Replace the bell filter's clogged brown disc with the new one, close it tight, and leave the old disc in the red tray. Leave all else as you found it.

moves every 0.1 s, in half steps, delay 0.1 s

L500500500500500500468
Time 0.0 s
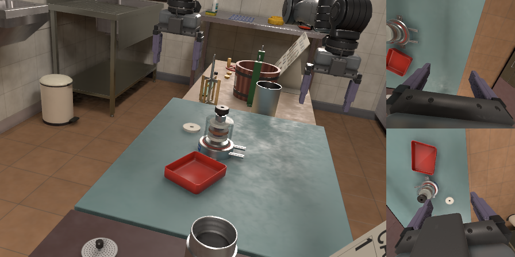C525 R496557471500600500403500523094e473515557 L589565448500600500597500477094e588518538

R494500504500502500500 L492500504500512500500
R485500511500506500500 L482500508500534500500
R469500527500512500500 L464500516500560500500
R453500540500518500500 L451498522500584500500
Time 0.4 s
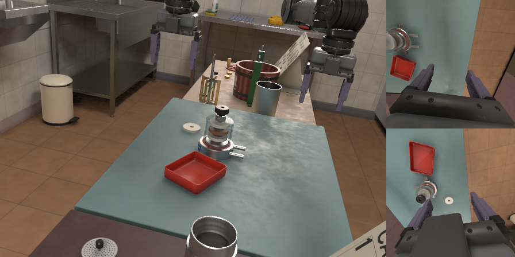C525 R494557473500600500404500527094e472516559 L586565449500600500592500460070e587519539

R441502550500522500500 L443500526500598500500
R435500555500524500500 L442498525500602500500
R432500556500524500500 L442498525500600500500
R430500555502524501500 L444498524500600500500
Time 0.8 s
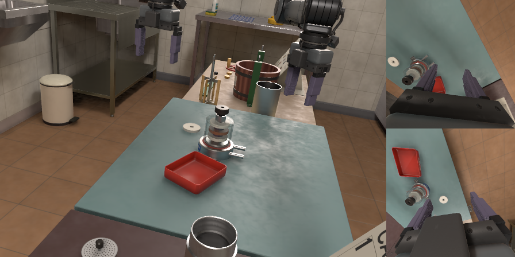C525 R481557484500600500409500542094e466519570 L574565454500600500540500408062e583520543

R432502556502526501500 L443500526502602501500
R432500556500526500500 L442500525502602501500
R435500555500524500500 L442500525500600500500
R438500552502522501500 L443502526500600500500
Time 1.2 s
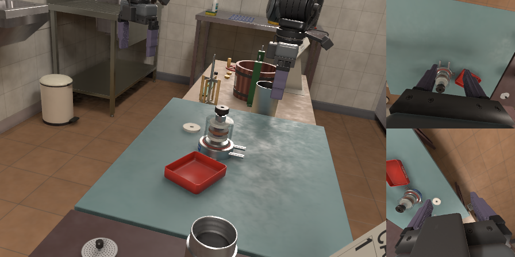C525 R465557496500600500419501559094e461521583 L561565460500600500464500407062e577520546

R453500540502518501500 L444502524500600500500
R469500527499512502500 L442502523500600500500
R482500513499506502500 L444504524502602501500
L443506526502602501500
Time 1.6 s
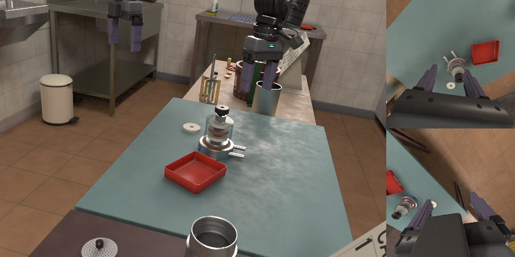C525 R456557504500600500427500568094e459520592 L548565465501600500409500459062e571519548

R498500499 L442506523499600502500e486498503
L444510524500600500500e493498502
L451520522500598500500e498498495
L457528518502592501500e503500486
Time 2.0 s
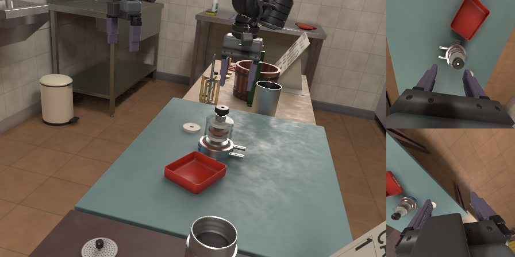C525 R456557504500600500427500569094e458520592 L536567471501600500406501535062e568518548

L474530512502564501500e510500485
R502500501 L490526505500528500500
L500518500
hold
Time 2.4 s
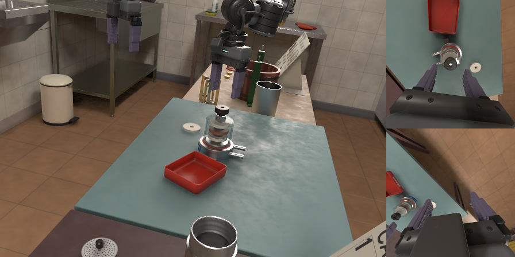C525 R456557504500600500427500569094e458520592 L531573473501600500427501568062e570518545

hold
hold
L502500501 B500500499
L507500503500498500500 B501500497
L514500503500496500500 B502499494
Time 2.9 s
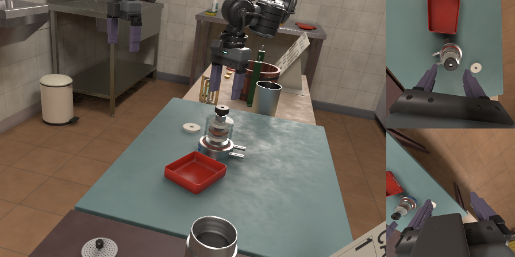C525 R456557505500600500427500569094e458520592 L531574473500600500427500568062e571518544

L518500503500496500500 B502498490
L523500507500496500500 B502498487
L529500509500494500500 B503498485
L534500506500492500500 B504497483
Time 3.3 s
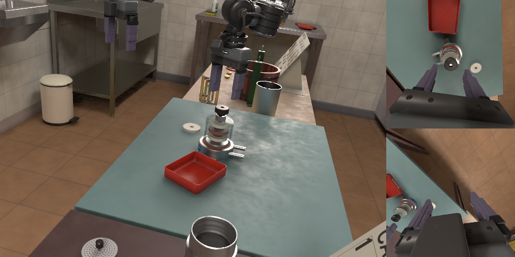C525 R453557506500600500429500571094e458520594 L531574473500600500427500568062e570519545

L536500507500492500500 B505497481
L539500510500492500500 B505497479
L543500510500492500500 B505497478
L541500509500492500500 B505496478
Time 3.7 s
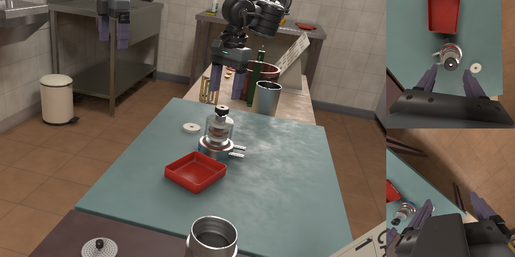C525 R447557509500600500433500575094e457520596 L532574473500600500426500568062e567520546

L541500511500490500500 B505496478
L541500511500490500500 B504497479
L540500508500492500500 B504497480
L538500508500494500500 B504497481
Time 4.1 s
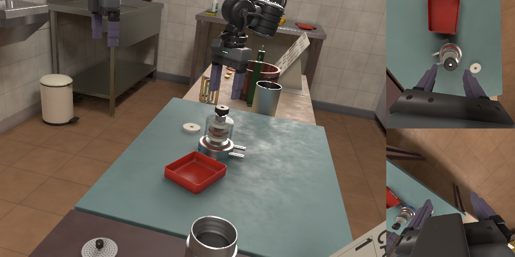C525 R440557513500600500439500579094e456520599 L531574473500600500426500567062e563520548

R498500499 L531500507500494500500 B504497483
L528500506501494498500 B503498485
L524500505501494498500 B503498487
L518500504500496500500 B502499490
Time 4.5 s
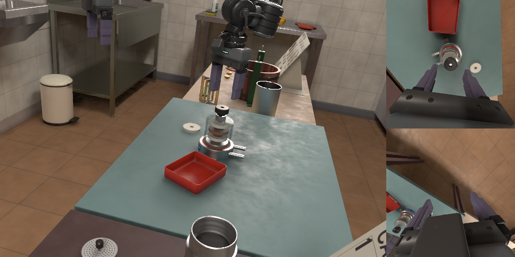C525 R435557517500600500443500582094e456520602 L531574473500600500427500568062e561520549

L510500502 B501499494
L508500501
hold
hold
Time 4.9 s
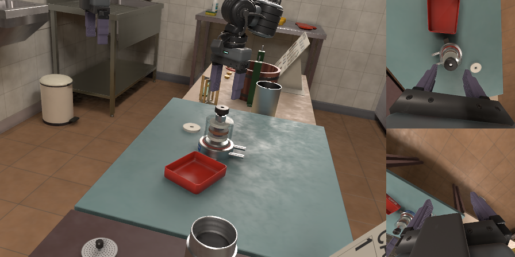C525 R433557518500600500445500583094e455520603 L531574473500600500427500568062e559520549

hold
R500506500 L500506500
R500516500e500516500 L500516500e500516500
R500524500e500528500 L502524501e495526502
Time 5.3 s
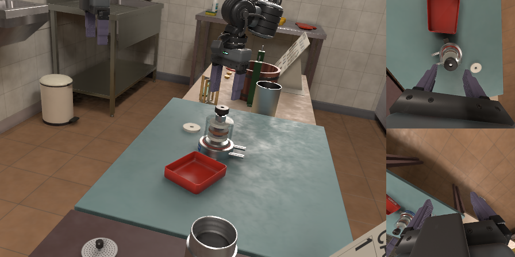C525 R433558518500600500445500583094e455520603 L531575473500600500427500568062e560520549

R500520500e498526499 L500520500e495524502
L498508499e497510501
hold
hold
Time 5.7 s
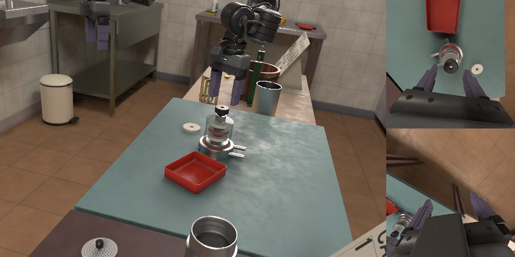C525 R433561518500600500445500583094e455525603 L532578473500600500427500568062e559524549

hold
L500510500
L501522498
L501536498
L500544500
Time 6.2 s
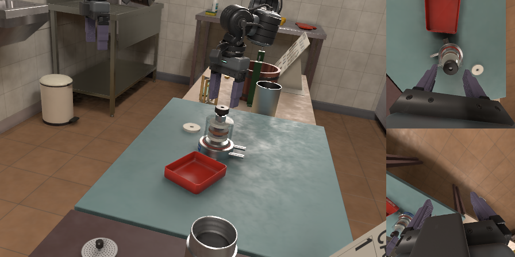C525 R433561518500600500445500583094e455525603 L531580473500600500427500568062e562524548

L502540501
L500526500
L498512499
hold
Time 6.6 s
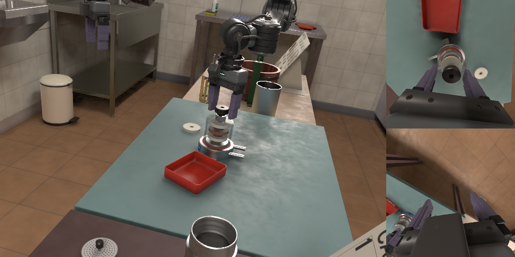C525 R433561518500600500445500583094e455525603 L532588473500600500427500568062e573525542

hold
L500500500500500500460
L500500500500500500460
L500500500500500500460
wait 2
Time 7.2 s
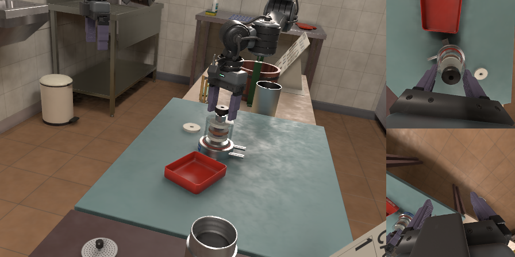C525 R433561518500600500445500583094e455525603 L531589473500600500427500568061e574525542

L500500500500500500460
L503500499500500500490
L503500499500500500490
L503500499500500500490
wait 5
L503500499500454500500
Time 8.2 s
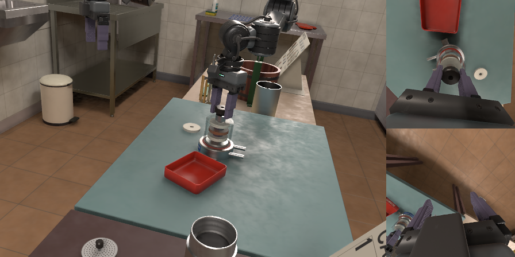C525 R433561518500600500445500583094e455525603 L531589473500600500427500568039e574525542

L503500499500408500500
L503500499500392500500
L502500501500390500500
L502500501500390500500
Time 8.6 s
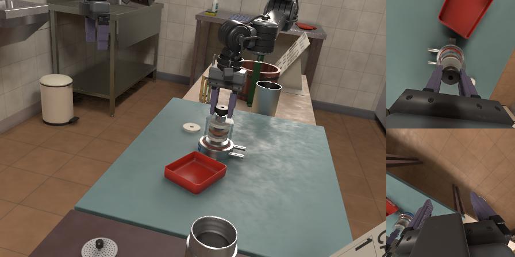C525 R433561518500600500445500583094e455525603 L531589473500600500402500520039e575525545

L502500501500390500500
L500500500500390500500
L500500500500390500500
L500500500500392500500
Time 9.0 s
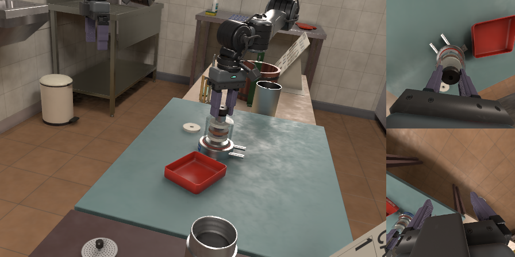C525 R433561518500600500445500583094e455525603 L531589473500600500420500440039e577525549

L500500500500392500500
R500500500 L500500500500392500500
L500500500500392500500
L500500500500392500500
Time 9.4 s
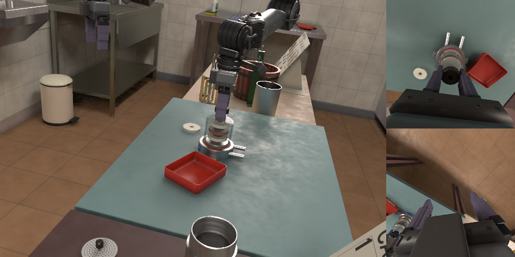C525 R433561518500600500445500583094e455525603 L531589473500600500490500400039e578525550

L500500500500392500500
L500500500500392500500
L501500498500392500500
L501500498500392500500
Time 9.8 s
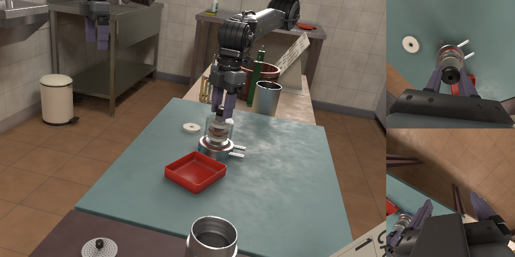C525 R433561518500600500445500583094e455525603 L531589473500600500567500426039e578525549

L501500498500392500500
L501500498500392500500
L501500498500392500500e485502482
L501500498500390500500
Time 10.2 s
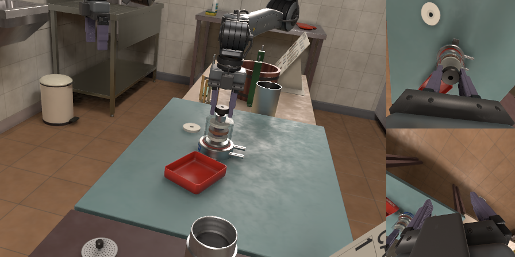C525 R433561518500600500445500583094e455525603 L531589473500600500600500499039e577525547

L501500498500390500500
L501500498500392500500
L501500498500392500500
L501500498500392500500e488500491
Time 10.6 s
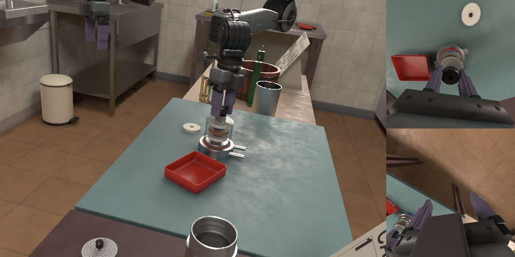C525 R433561518500600500445500583094e455525603 L531589473500600500567500574039e573525543

L501500498500392500500e498500499
L503500499500392500500e500500500
L503500499500392500500e498500499
L502500501500390500500e500500500
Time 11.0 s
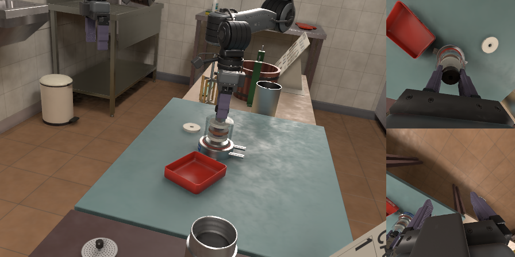C525 R433561518500600500445500583094e455525603 L531589473500600500491500600039e572525542

L502500501500390500500e502500501
L502500501500392500500e500498500
L502500501500400500500e500498500
L500500500500436500500
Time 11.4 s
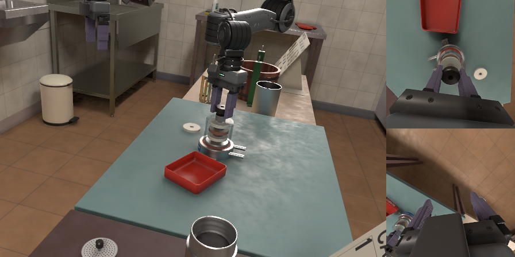C525 R433561518500600500445500583094e455525603 L531588473500600500420500560039e572525542

hold
hold
hold
L502500501500500500514
hold
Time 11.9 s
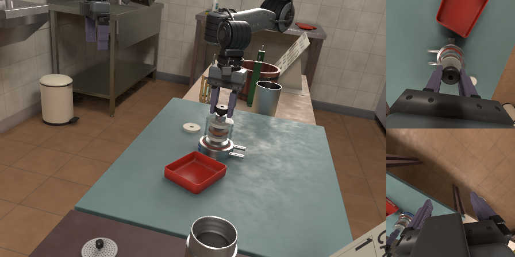C525 R433561518500600500445500583094e455525603 L531588473500600500407500536039e571525541

hold
hold
hold
hold
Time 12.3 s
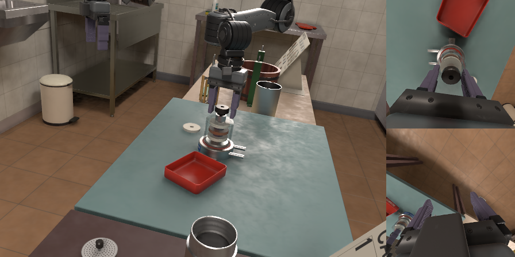C525 R433561518500600500445500583094e455525603 L532588473500600500406500535053e571525541

L498500499500526500500
L498500499500570500500
L500498500500598500500
L502498501500606500500
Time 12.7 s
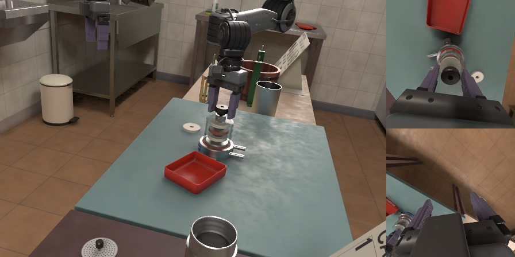C525 R433561518500600500445500583094e455525603 L531588473500600500424500565053e573525542

L500500500500608500500
L498500499500608500500
L500500500500606500500
L500498500499606502500
